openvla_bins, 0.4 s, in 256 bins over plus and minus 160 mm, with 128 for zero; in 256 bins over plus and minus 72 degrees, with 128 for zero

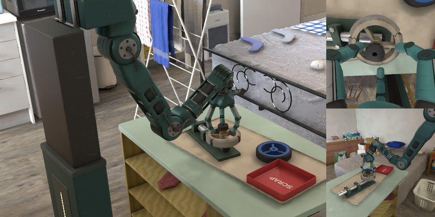R 226 67 1937, 7 91 41, -6 41 -91, 70, tips 0 -46 153, 36 21 153, -37 21 153. Base. Camera 998, -7 -91 -41

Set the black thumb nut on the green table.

129 128 129 128 129 129 111 128 131 127 125 127 128 130 127 128 128 128 128
